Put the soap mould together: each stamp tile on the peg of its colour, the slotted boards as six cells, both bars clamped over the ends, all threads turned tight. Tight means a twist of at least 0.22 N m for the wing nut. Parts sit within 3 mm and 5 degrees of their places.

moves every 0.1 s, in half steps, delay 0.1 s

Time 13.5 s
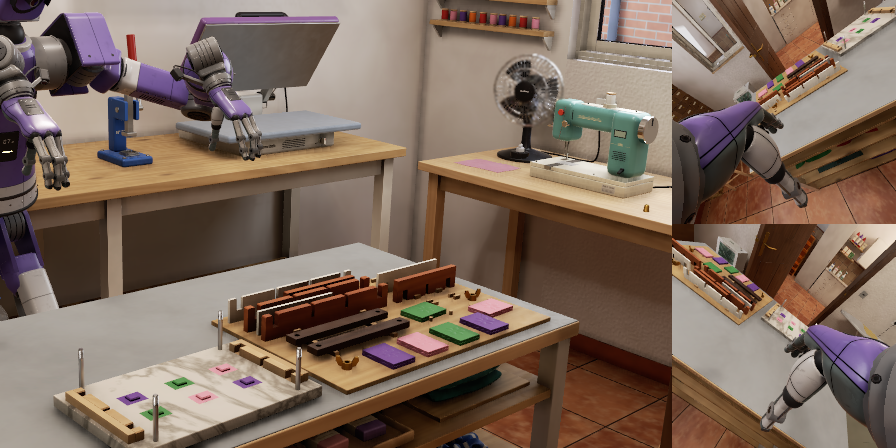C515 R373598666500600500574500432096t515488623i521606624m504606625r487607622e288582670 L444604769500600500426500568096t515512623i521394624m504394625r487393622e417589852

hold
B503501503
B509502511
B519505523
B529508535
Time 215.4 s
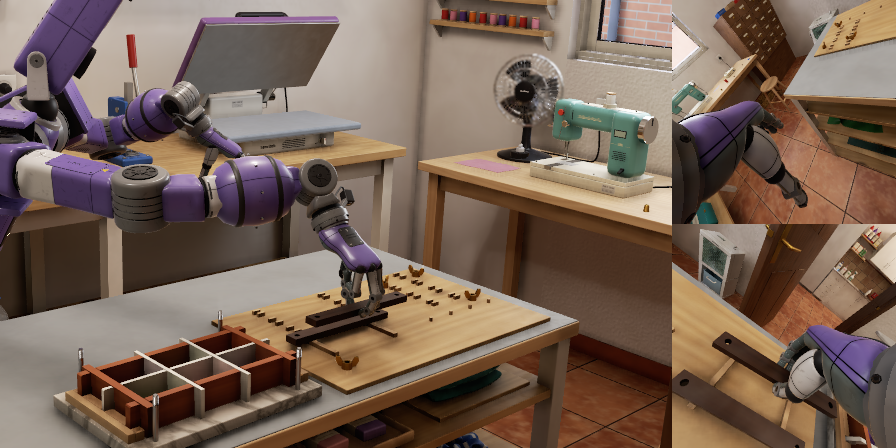C515 R512639631500600499572500431022t515529624i524566625m507566625r490541558e423597629 L439631795500600500400500493096t515512623i521394624m504394625r487393622e360614835

R411474419500454500500r500501498e400492376
R400488412501450502500e383498384
R398494411501448502500e374498400
R400494412499448502500e375490419
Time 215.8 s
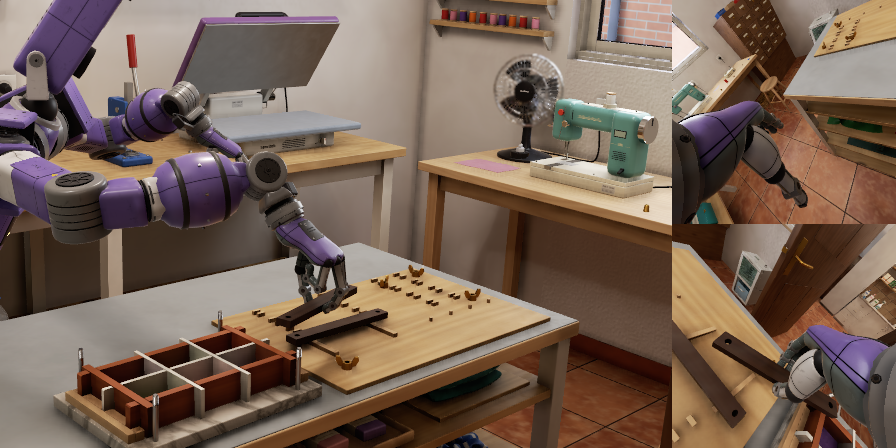C515 R494634615500600499590500457022t515529624i524566625m507566625r490542556e404595605 L439631795500600500400500493096t515512623i521394624m504394625r487393622e360614835

R400494412499448502500
R400494412501448502500
R401494410502448501500
R401494410500448500500
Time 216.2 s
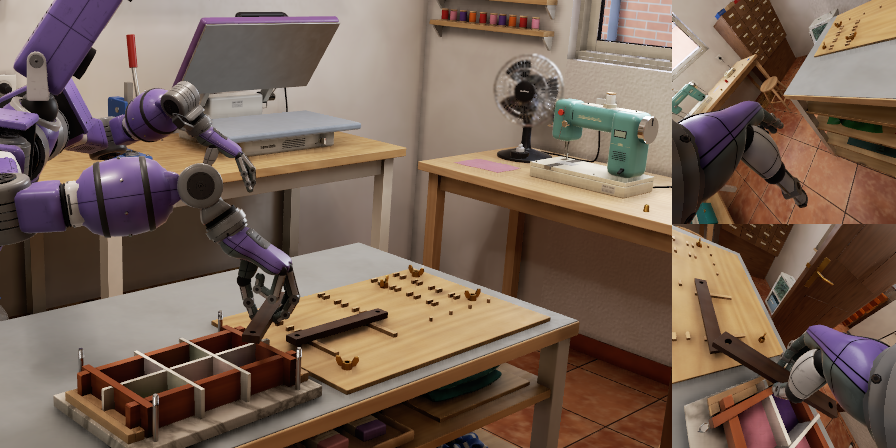C515 R474632597499600498600500492022t515529624i524566625m507566625r490542556e379593591 L439631795500600500400500493096t515512623i521394624m504394625r487393622e360614835

R401494410500448500500
R402492412500450500500
R401492410500448500500
R402494412500448500500
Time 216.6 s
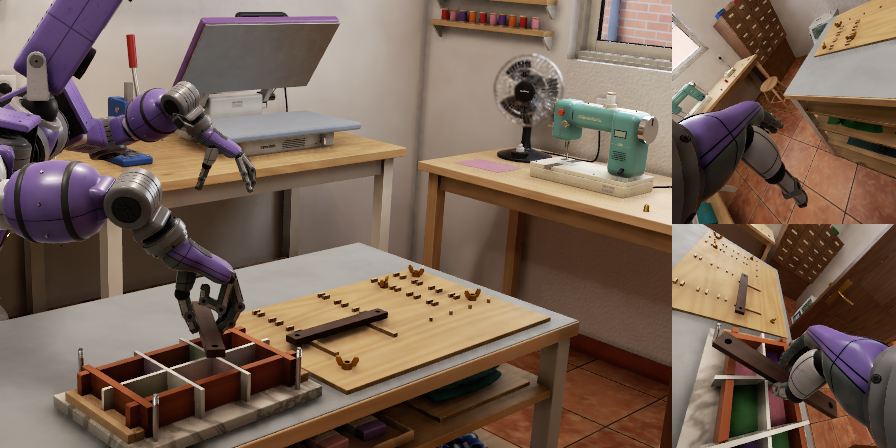C515 R454631578501600497596500529022t515529624i524566625m507566625r490542556e361591587 L439631795500600500400500493096t515512623i521394624m504394625r487393622e360614835

R403494410500450500500
R404496413500452500500
R417498425499456502500
R439508445499468502500
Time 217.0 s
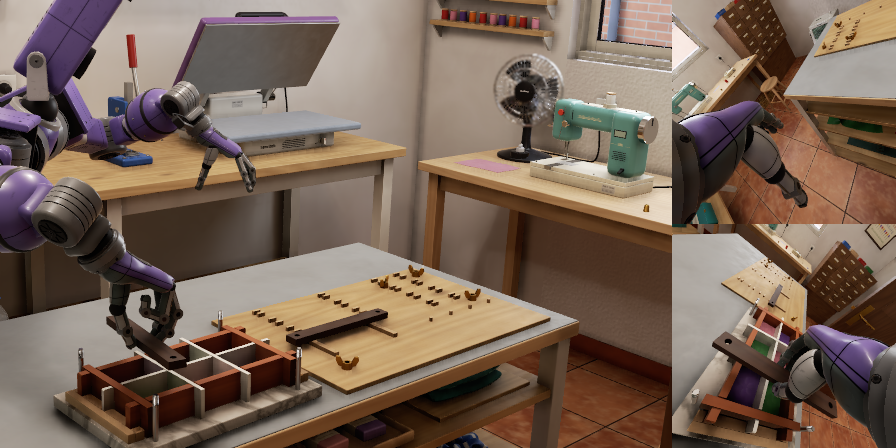C515 R434630560503600497580499560022t515529624i524566625m507566625r490542556e357590587 L439631795500600500400500493096t515512623i521394624m504394625r487393622e360614835

R466520472499482502500
R487522488
hold
R500504500
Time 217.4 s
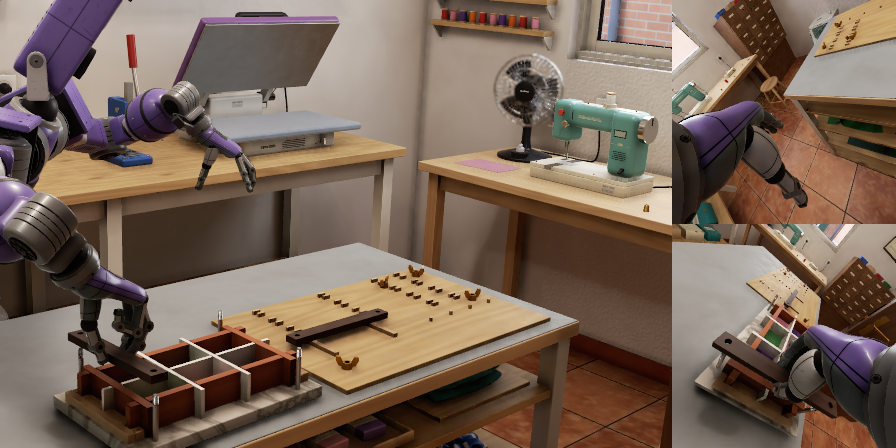C515 R428633555503600497572500569022t515529624i524566625m507566625r490542556e360591587 L439631795500600500400500493096t515512623i521394624m504394625r487393622e360614835

hold
hold
R501506498500498500500
R501512498502498499500t500511497r500501500
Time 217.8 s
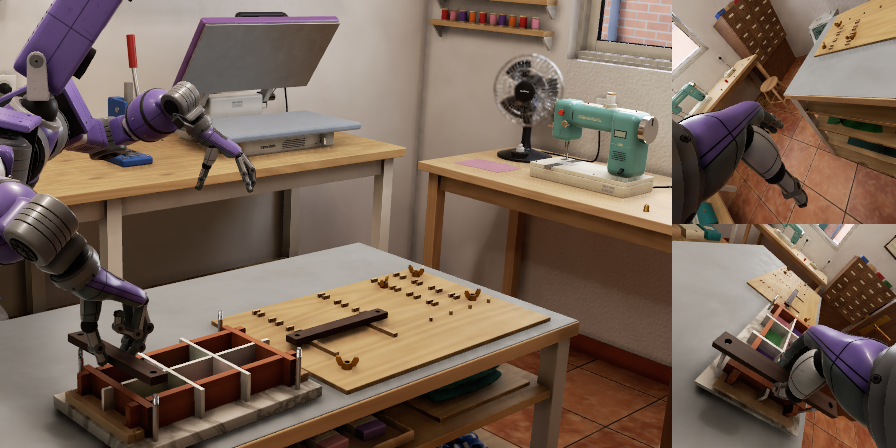C515 R428633555502600497572500569022t515529624i524566625m507566625r490542556e360591587 L439631795500600500400500493096t515512623i521394624m504394625r487393622e360614835

R501514498504498499500
R501512498
R500510500
R500508500
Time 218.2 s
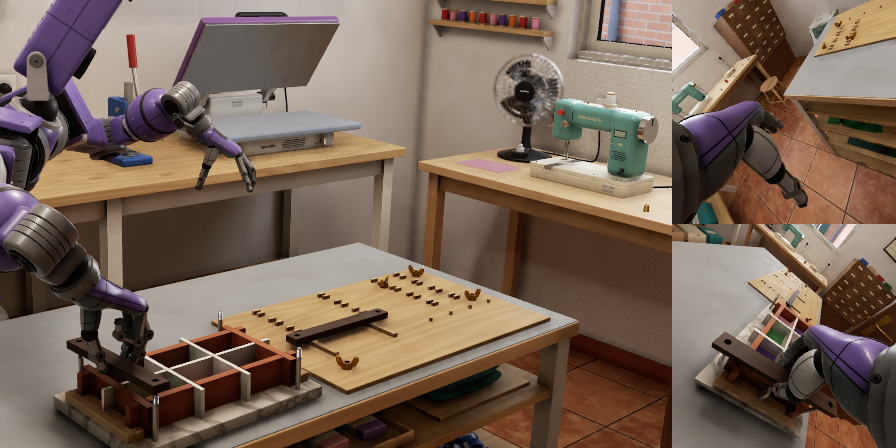C515 R428636555503600499572498570022t515529624i524566625m507566625r490543556e361591587 L439631795500600500400500493096t515512623i521394624m504394625r487393622e360614835

R500506500
hold
hold
hold
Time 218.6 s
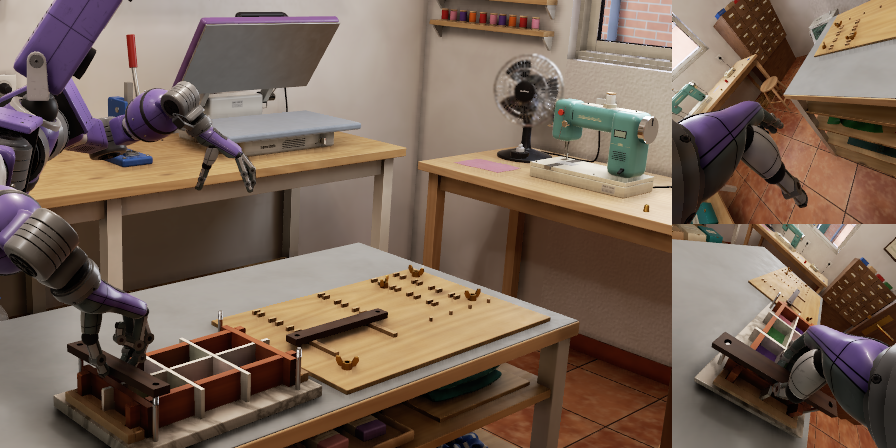C515 R428637555503600499572499570022t515529624i524566625m507566625r490543556e361591587 L439631795500600500400500493096t515512623i521394624m504394625r487393622e360614835

R498500499499500498500
R498502501497502495500
R499506502
R500510500500500500500
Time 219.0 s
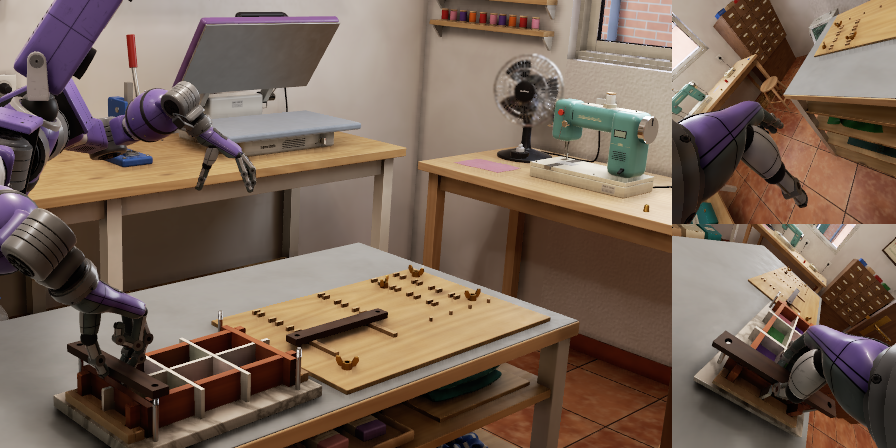C515 R428637555505600498572498569022t515529624i524566625m507566625r490543556e360591587 L439631795500600500400500493096t515512623i521394624m504394625r487393622e360614835

R501512498501500502500
R501512498503500503500
R502512501
R500512500
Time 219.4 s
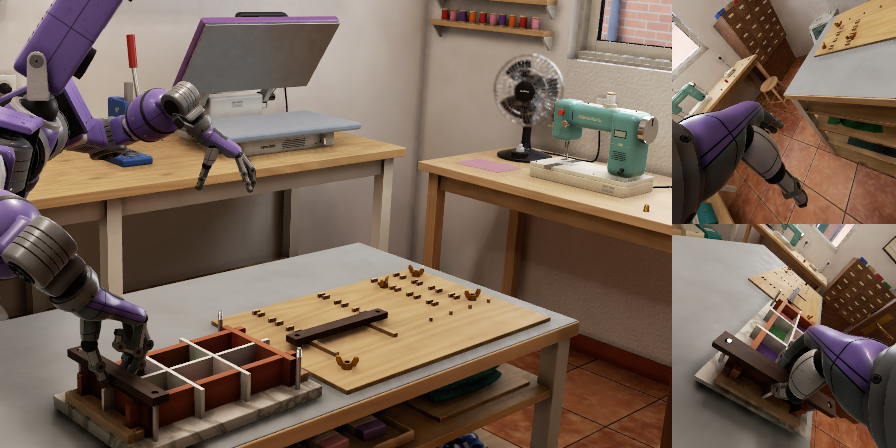C515 R428639554503600499572498569022t515529624i523566625m507566625r490543556e361591587 L439631795500600500400500493096t515512623i521394624m504394625r487393622e360614835

R500512500502500501500
R500510500
R500506500
hold
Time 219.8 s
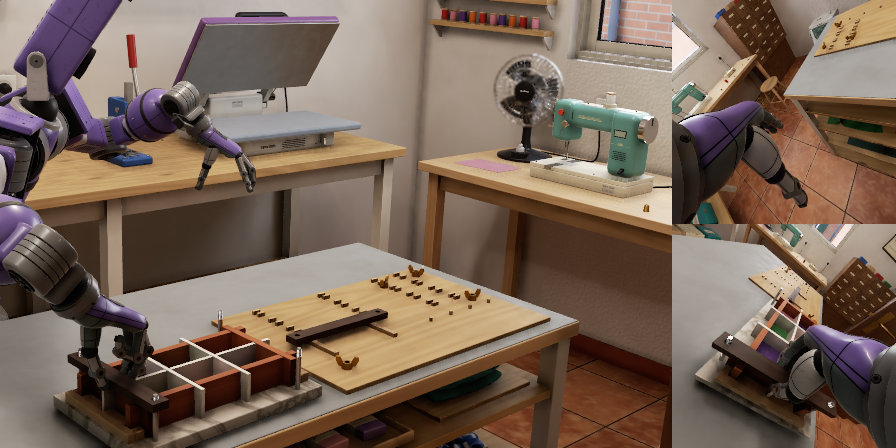C515 R428641555503600500572498569022t515529624i523565625m507566625r490543556e362592587 L439631795500600500400500493096t515512623i521394624m504394625r487393622e360614835

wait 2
R502498501501500502500
R502496501t502511497i500494498m499494498
R502500501
R500504500502500501500
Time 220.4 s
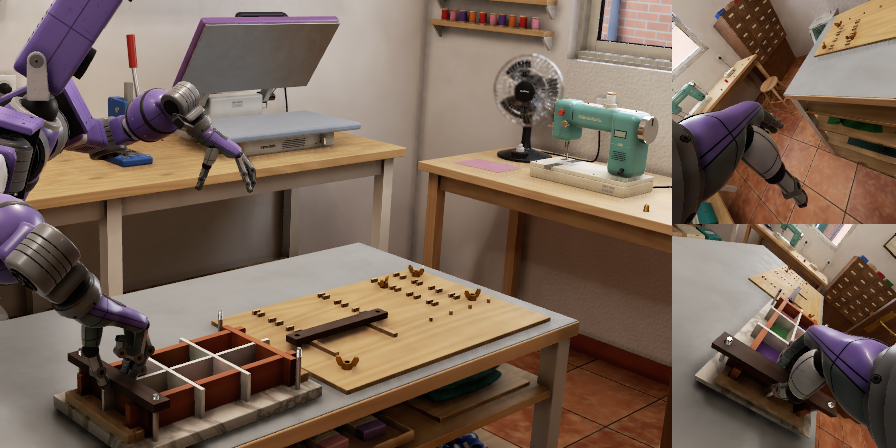C515 R428641555502600501572498569022t515529624i524565625m506566625r490543556e362592587 L439631795500600500400500493096t515512623i521394624m504394625r487393622e360614835

R500506500
hold
hold
hold
hold
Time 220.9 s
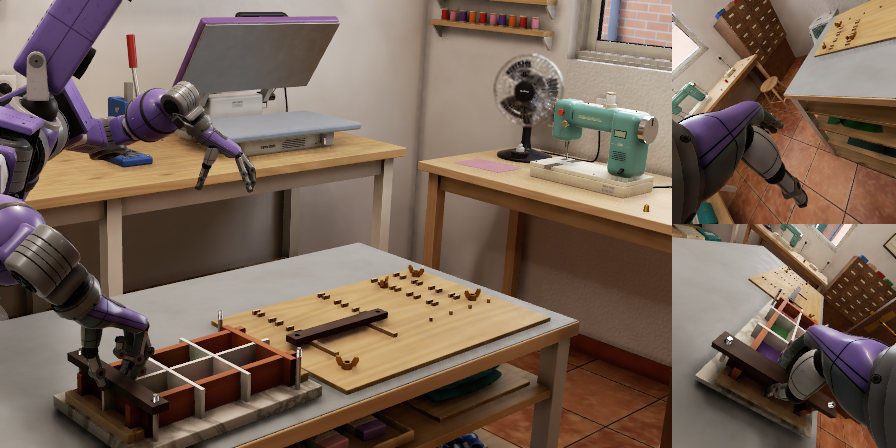C515 R428642555502600501572498569022t515528624i524565625m506565625r490543556e363592587 L439631795500600500400500493096t515512623i521394624m504394625r487393622e360614835

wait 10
R500500500
hold
hold
hold
Rt501507499i499497500m500497499
Rt500502500i500499500m500499500
Rt500499500i500501500m500501500
Rt500499500i500501500m500502500
Rt500498500i500502500m500502500
Rt500497500i500503500m500502500
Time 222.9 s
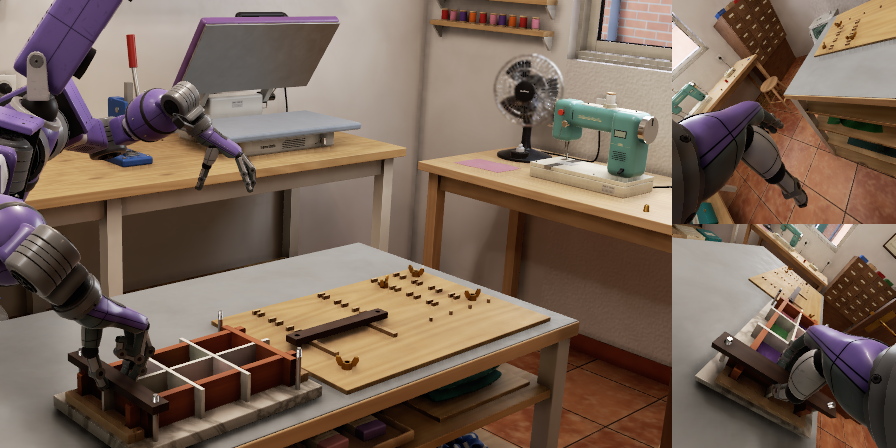C515 R428642555502600502572498569025t515527624i524566625m506567625r490543556e363592587 L439631795500600500400500493096t515512623i521394624m504394625r487393622e360614835

Rt500492500i500507500m500506500r500499502
Rt500491500i500505500r500498506
Ri500504500r500497507
Rt500498500r500498506
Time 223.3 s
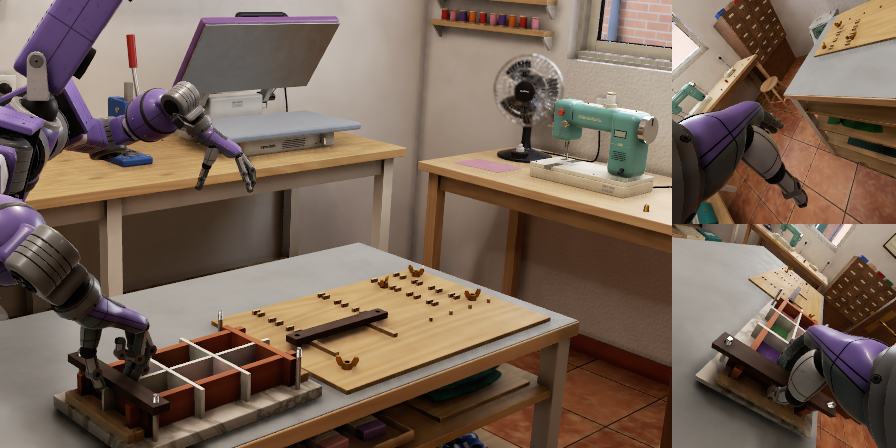C515 R428642555502600502572498569037t515521624i524572625m506572625r490542558e363592587 L439631795500600500400500493096t515512623i521394624m504394625r487393622e360614835

R500496500t500501500m500501500r500499504
R500480500r500500503
R503460503
R508438508500504500500
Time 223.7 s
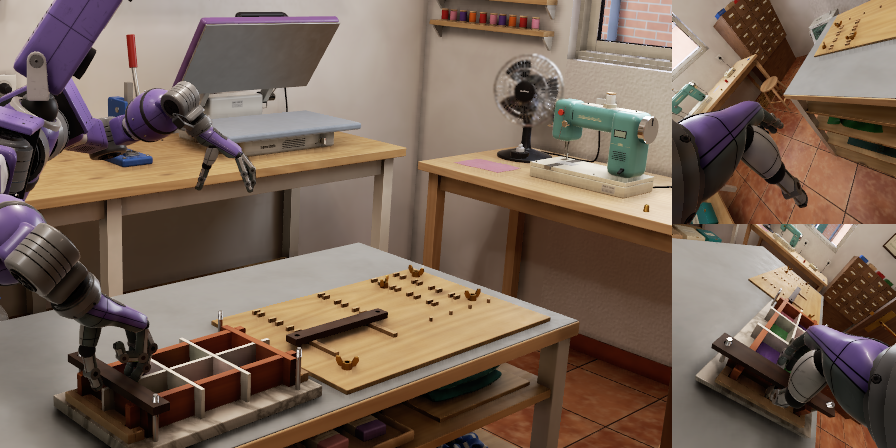C515 R428640555502600502572498569040t515519624i524574625m506574625r490540565e363592587 L439631795500600500400500493096t515512623i521394624m504394625r487393622e360614835

R519430520500510500500
R538442544500522500500
R560466569500534500500
R573496587500544500500
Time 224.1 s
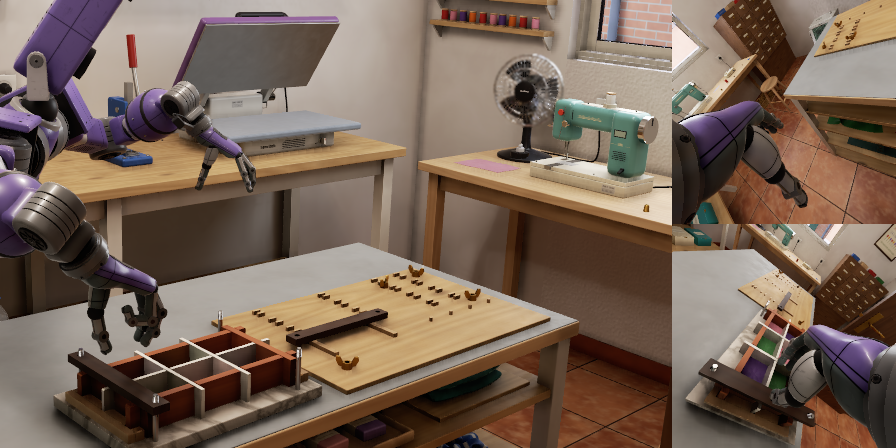C515 R432628559502600501577498563039t515520624i524574625m506574625r490540566e361590587 L439631795500600500400500493096t515512623i521394624m504394625r487393622e360614835

R582516594500548500500
R585526597500548500500
R586526599501548498500
R584526601501550498500
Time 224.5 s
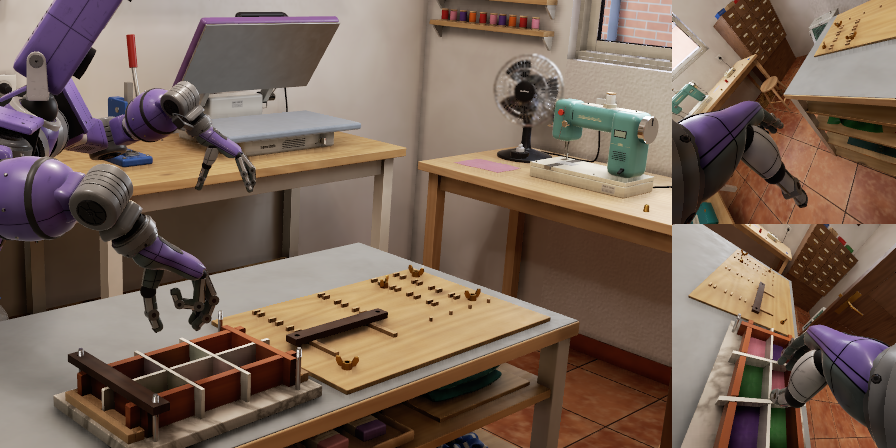C515 R448629577501600500594500535039t515520624i524574625m506574625r490540566e356589587 L439631795500600500400500492096t515512623i521394624m504394625r487393622e360614835

R586526601501550498500
R588526602501550498500
R588526600500550500500
R586526599500550500500e607526526
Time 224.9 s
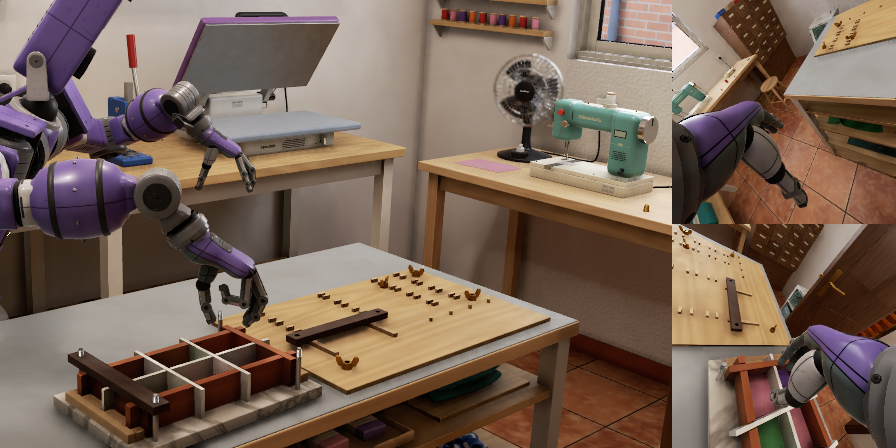C515 R465634598501600500600499501039t515520624i524574625m506574625r490540566e367592588 L439631795500600500400500492096t515512623i521394624m504394625r487393622e360614835

R586524599500550500500e617528541
R585522597501550498500e624528556
R584528599500550500500e624528570
R585528597500550500500
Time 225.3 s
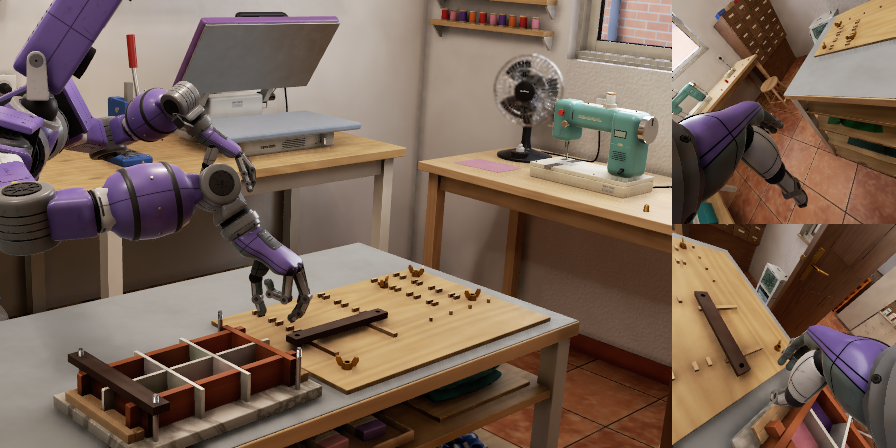C515 R483639618500600500594500466039t515520624i524574625m506574625r490540566e390598596 L439631795500600500400500492096t515512623i521394624m504394625r487393622e360614835

R582524594500548500500
R575524588499544502500
R564520576498538501500
R546516557498528499500
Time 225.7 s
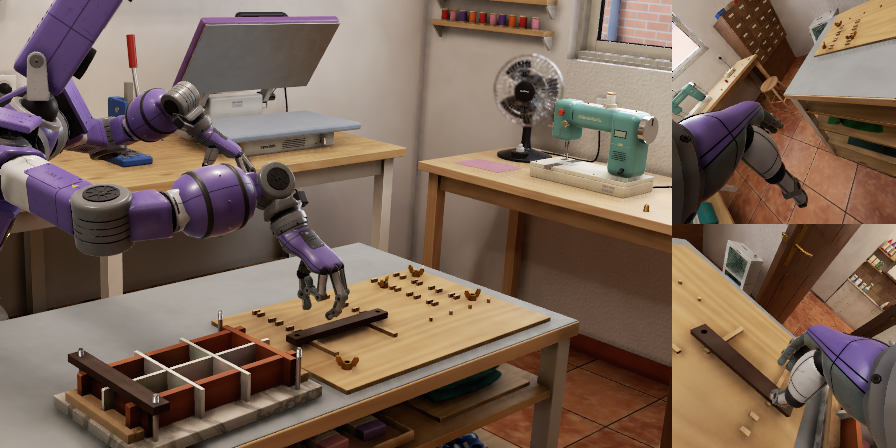C515 R499643637500600501578500437039t515520624i524574625m506574625r490540566e414602615 L439631795500600500400500492096t515512623i521394624m504394625r487393622e360614835

R528512535498518499500
R511506511
R503502503500502500500
hold
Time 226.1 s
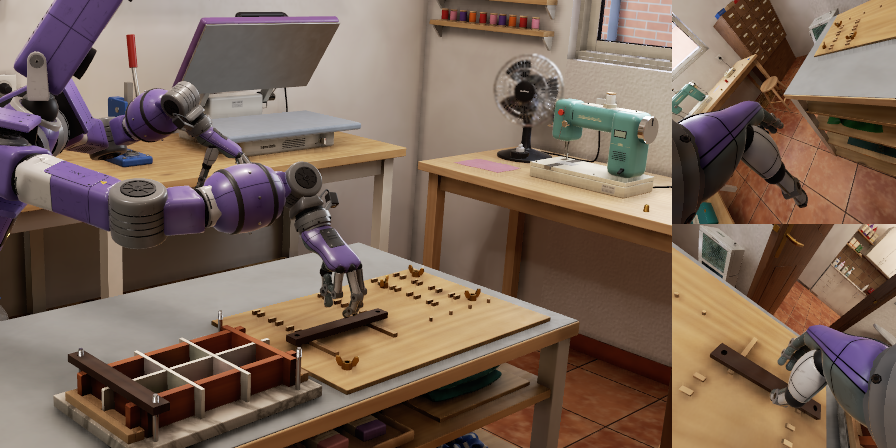C515 R506646645500600500568500426039t515520624i524574625m506574625r490540566e422603628 L439631795500600500400500493096t515512623i521394624m504394625r487393622e360614835

hold
R500512500
R501524498
R500532500
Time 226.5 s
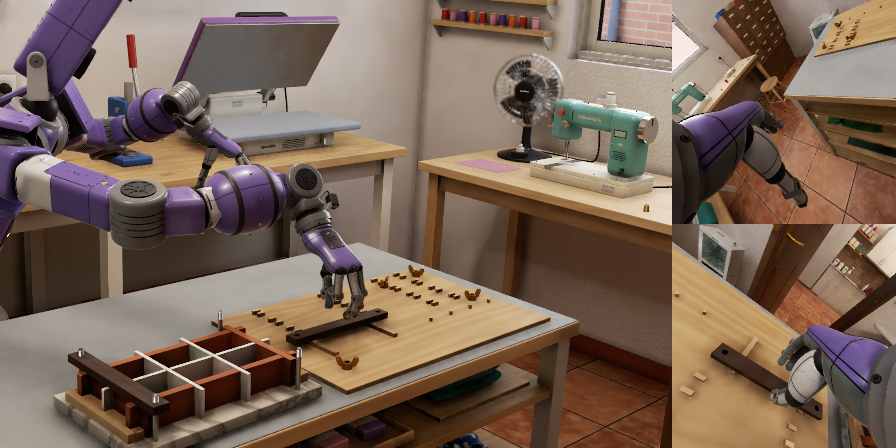C515 R506647645500600500568500426039t515520624i524574625m506574625r490540566e422603628 L439631795500600500400500493096t515512623i521394624m504394625r487393622e360614835

R500532500
R500528500e500504500
R500522500500502500500
R501512498
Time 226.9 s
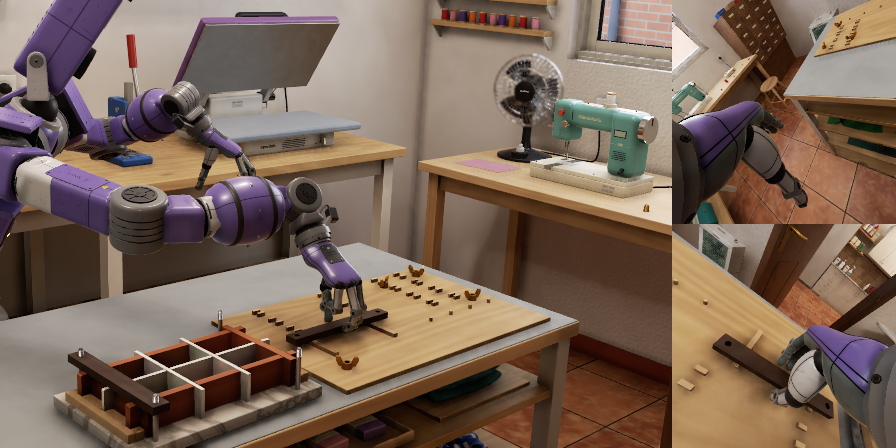C515 R506653645500600500568500426039t515520624i524574625m506574625r490540566e422606628 L439631795500600500400500493096t515512623i521394624m504394625r487393622e360614835

R500506500
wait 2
Rt500505500i500495500m500495500
hold
Rt500505500i500495500m500495500
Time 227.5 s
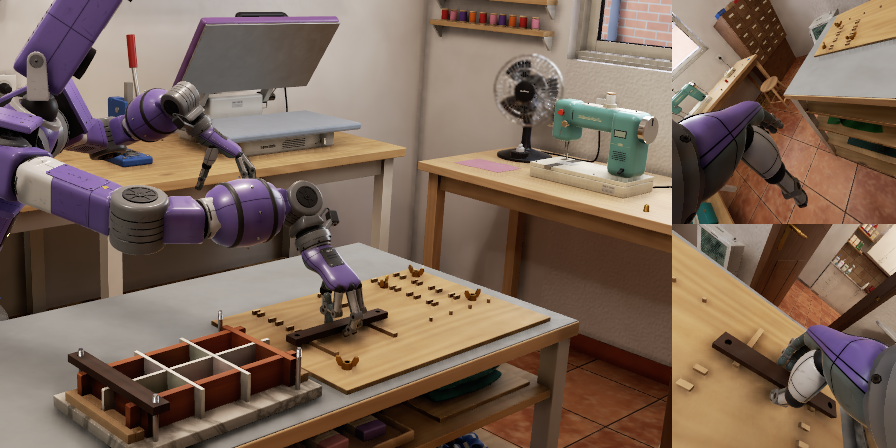C515 R506654645500600500567500426038t515520624i524573625m506573625r490540566e422606629 L439631795500600500400500493096t515512623i521394624m504394625r487393622e360614835

Rt500504500i500495500m500495500
Rt500504500i500495500m500495500
Rt500504500i500495500m500495500
Rt500501500i500494500m500494500
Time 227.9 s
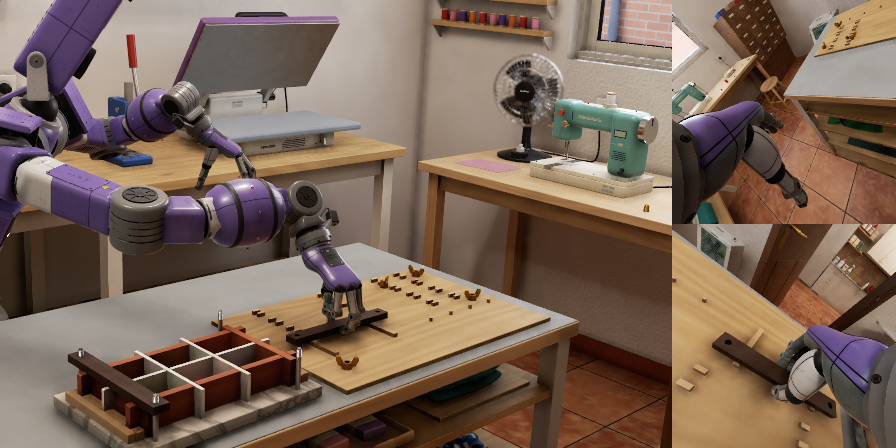C515 R506654645500600500567500426025t515526624i524566626m506566626r490540566e422606629 L439631795500600500400500493096t515512623i521394624m504394625r487393622e360614835

Rt500503499i499498499m500498499
Rt501508498i499497499m500497498r500500498
Rt501514496i499497498m500497497r500500497
R500492500t501513497m500496498
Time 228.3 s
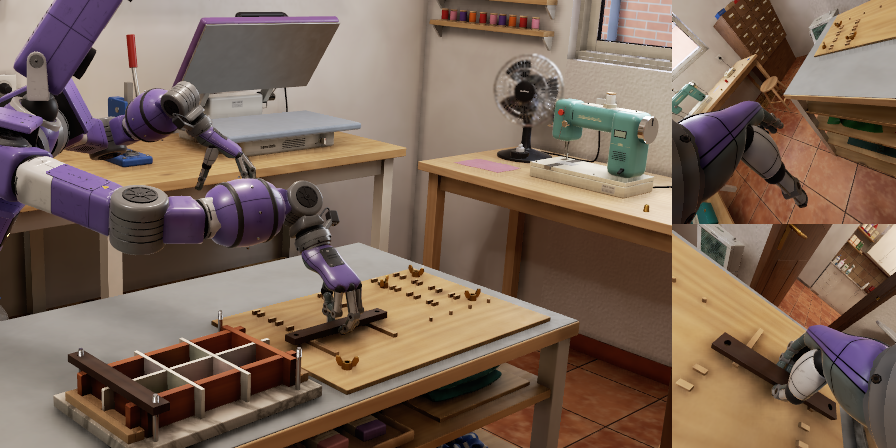C515 R506654645500600500567500426023t515527624i524564625m506564625r490540565e422606629 L439631795500600500400500493096t515512623i521394624m504394625r487393622e360614835

R500476500i499494498m500495498r500500497
R495456495500494500500r500500497
R490442485500484500500
R480442469500470500500i499494499r500500497
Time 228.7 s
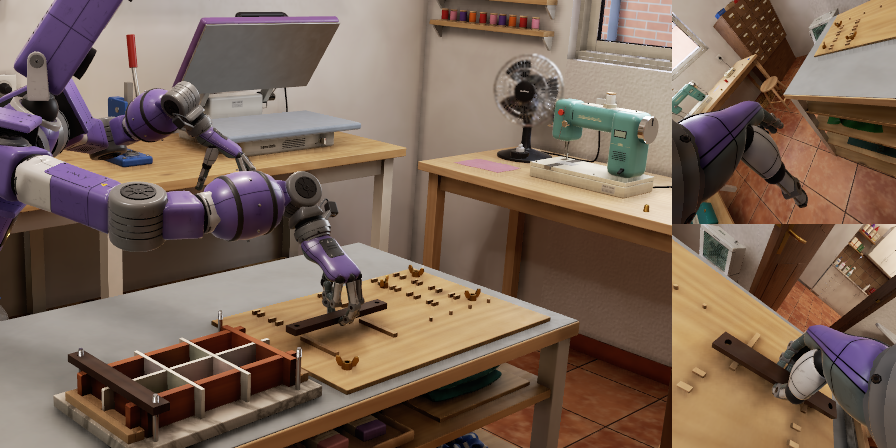C515 R506648645500600500569500428022t515528624i524564625m506565625r490540561e422604628 L439631795500600500400500493096t515512623i521394624m504394625r487393622e360614835

R467456453500456500500
R458470442498444501500r500501497
R457480440498440501500
R457482438499438502500
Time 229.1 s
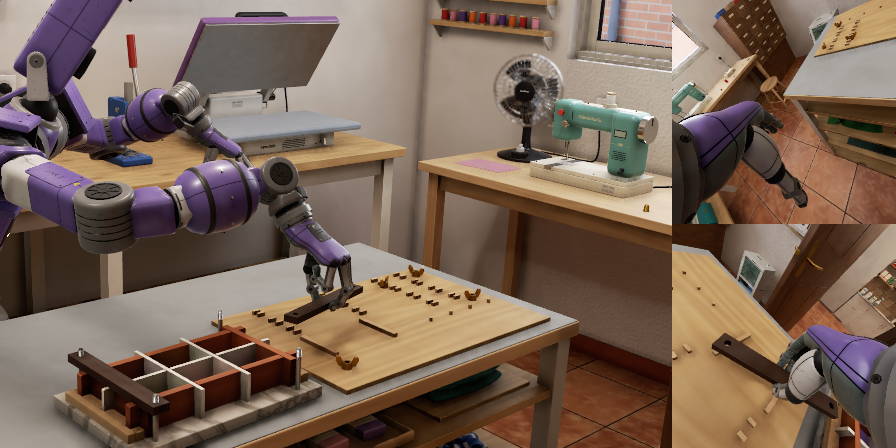C515 R499640635500600498589499454022t515528624i524564626m506565625r490541558e412601613 L439631795500600500400500493096t515512623i521394624m504394625r487393622e360614835

R456482436499438502500r500501499
R456482436500438500500e426480444
R455482438500438500500
R455480438500440500500r500501499
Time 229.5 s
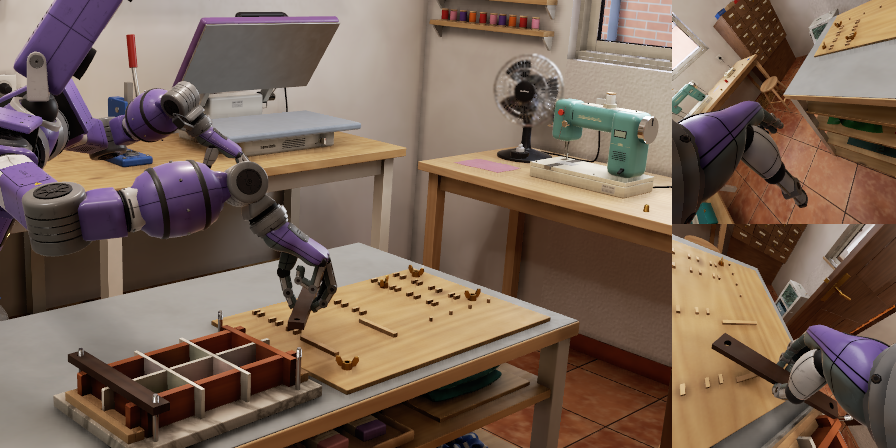C515 R490636622500600497600499496022t515528624i524564626m506565625r490542556e397599600 L439631795500600500400500493096t515512623i521394624m504394625r487393622e360614835

R456482436500438500500
R457484438500438500500
R457482438499438502500
R457484440498440499500
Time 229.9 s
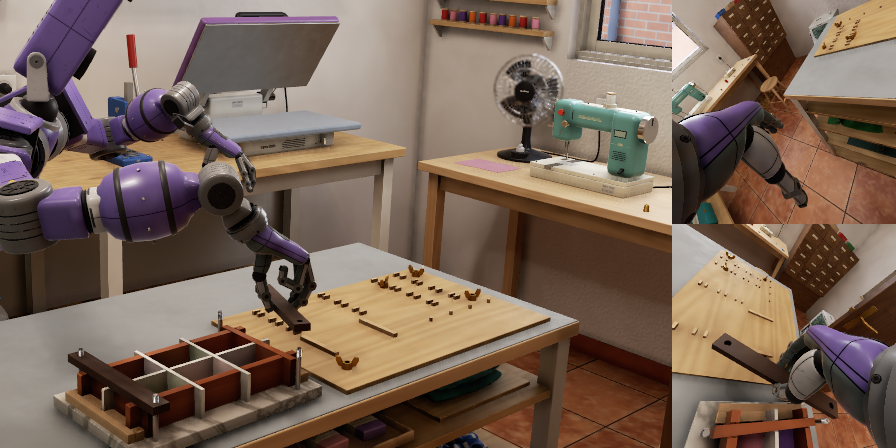C515 R481632609502600497592499539022t515528624i524564626m506565625r490543556e387597594 L439631795500600500400500493096t515512623i521394624m504394625r487393622e360614835

R459488445498446499500
R470500458498458499500
R486514477499476502500
R496520493499492502500
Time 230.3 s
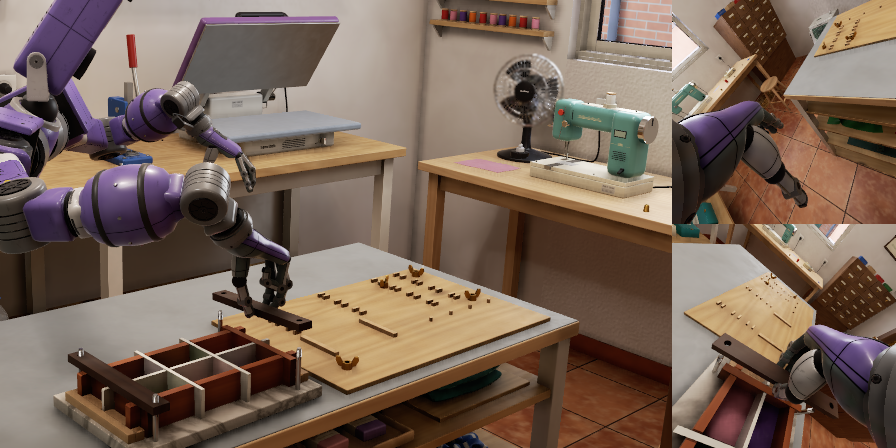C515 R474631599504600497573499568022t515528624i524564626m506565625r490543556e386596593 L439631795500600500400500493096t515512623i521394624m504394625r487393622e360614835

R499512498
hold
hold
hold
R500508500501500502500
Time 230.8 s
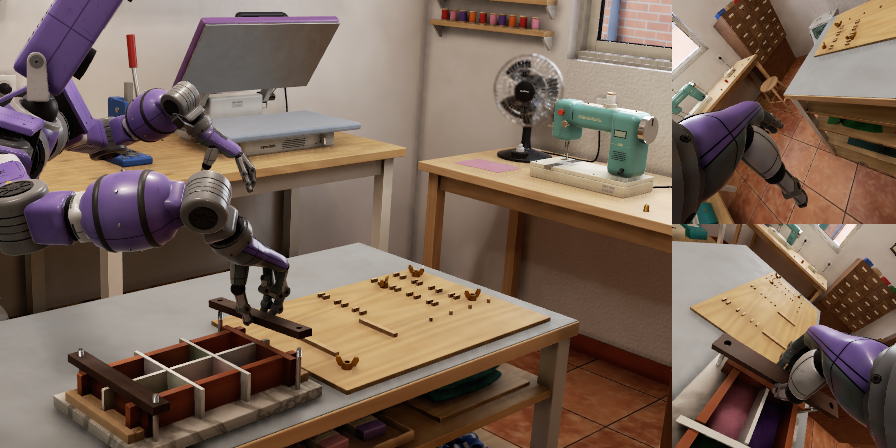C515 R474633598503600497572500569022t515528624i524564626m506565625r490543556e386597594 L439631795500600500400500493096t515512623i521394624m504394625r487393622e360614835

R500514500505500504500
R500518500
R500514500
R500508500
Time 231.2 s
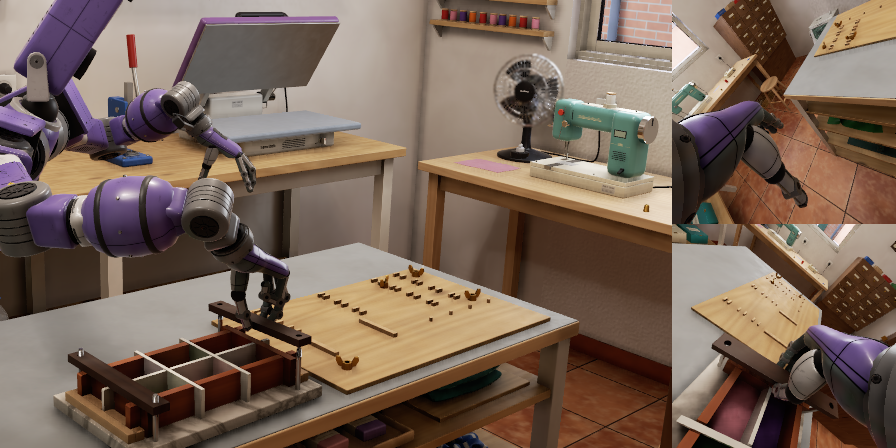C515 R474636599502600499572499569022t515528624i524564626m506565625r490543556e387598594 L439631795500600500400500493096t515512623i521394624m504394625r487393622e360614835

hold
hold
R500502500
R500506500502500501500
R502510501
